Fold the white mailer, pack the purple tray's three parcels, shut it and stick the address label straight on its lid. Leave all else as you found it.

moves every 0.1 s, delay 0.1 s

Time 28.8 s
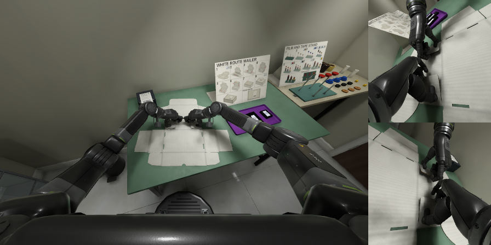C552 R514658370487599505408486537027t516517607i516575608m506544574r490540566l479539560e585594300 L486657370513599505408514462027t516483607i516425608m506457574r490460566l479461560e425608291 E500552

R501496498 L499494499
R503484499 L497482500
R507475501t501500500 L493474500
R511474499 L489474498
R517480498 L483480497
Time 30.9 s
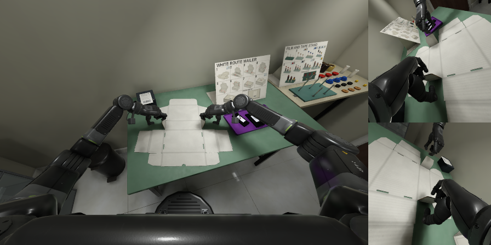C552 R539642361487599504405486529026t516518606i516575608m506544574r490540566l479539560e608585289 L462642360513599505406514470026t516482607i516425608m506457574r490460566l479461560e403604282 E500552

R538504465499491500500 L463505464499509500500
R536509469500492500500e522495475 L464510469499509500500
R533516475500494500500e516497480 L467516474499507500500
R528523484499496500500 L473522484500504500500
R522527492 L478527491500502500500
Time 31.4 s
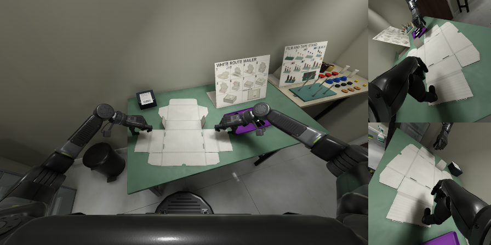C552 R556645346486599503402486516026t516518606i516575608m506544574r490540566l479539560e620584276 L445645345514599503402514483026t516482607i516425608m506457574r490460566l479461560e390602269 E500552

R518529497 L482529497
R514527499 L486526499
R509516500 L491516499
L496506499
hold
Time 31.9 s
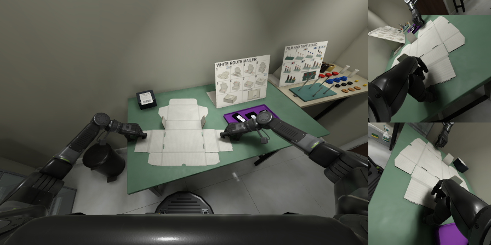C552 R566658343486599501402486514026t516518606i516575608m506544574r490540566l479539560e619588274 L435657342514599502402514485026t516482607i516425608m506457574r490460566l479461560e390604266 E500552

hold
R500499499
R500500499 L501500500
R498503499 L502503499
R495506499 L504506499
R492505499 L507505499
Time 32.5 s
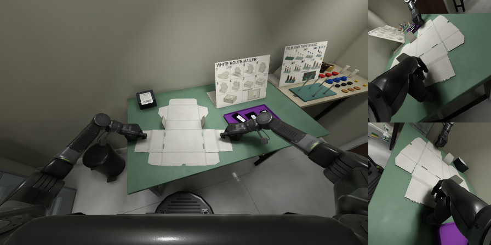C552 R566659343486599502402486514026t516518606i516575608m506544574r490540566l479539560e619588274 L435658342514599502402514485026t516482607i516425608m506457574r490460566l479461560e390605266 E500552

R490501499 L510501500
R491499499 L509498499
R494498499 L506497499
R494496499 L505496499t500498499
R495494499t501502499 L504494499
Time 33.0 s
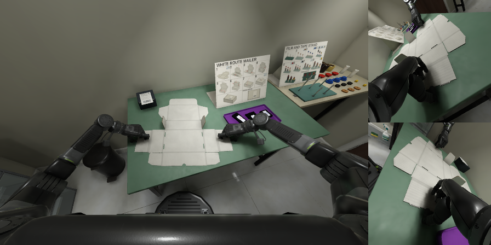C552 R563660343487599502402487514028t516517607i516575608m506544574r490540566l479539560e618589275 L438660342513599502402513485028t516484608i516425608m506457574r490460566l479461560e392606267 E500552

R495490499t501503499 L504491499t500496498
R495488499t501504498 L505488499t501496497
R493484499t501505498 L506484499t501495497
R491481500 L508481499
R487478500t501506497e503490503 L512479499t501495497
